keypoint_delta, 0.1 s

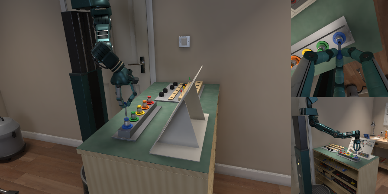R -111 317 826, 0 100 0, -98 0 -20, 7, tips 0 -13 151, 11 6 152, -9 5 152. Base. Camera 1332, -2 33 94, 100 7 0

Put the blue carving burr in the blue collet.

R501509501493500497507500500t500511494i485490490m515490489 B500500500
